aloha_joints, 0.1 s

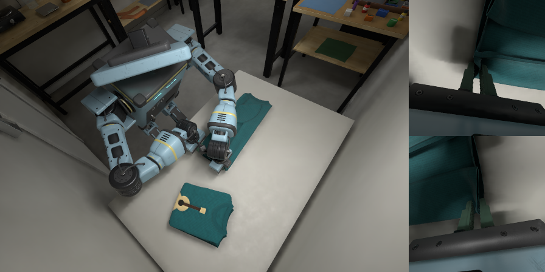R joints 123 32 -104 127 77 -75 98, 394 -86 836, 12 8 -99, -1 -100 -8, 13. L joints 119 -11 -101 55 93 -85 -112, 542 -93 835, 1 8 -100, -1 100 8, 13. Torso joints 367. Base. Camera 773 -347 1726, -40 32 -86, 78 61 -13
[2.079, -0.200, -1.757, 0.967, 1.622, -1.480, -1.962, 0.11, 2.142, 0.562, -1.816, 2.220, 1.339, -1.306, 1.706, 0.11, 0.367, 0.000, 0.000, 0.000]

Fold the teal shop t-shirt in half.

[2.081, -0.196, -1.768, 0.969, 1.629, -1.472, -1.964, 0.09, 2.137, 0.556, -1.820, 2.217, 1.329, -1.304, 1.710, 0.09, 0.367, 0.000, 0.000, 0.000]
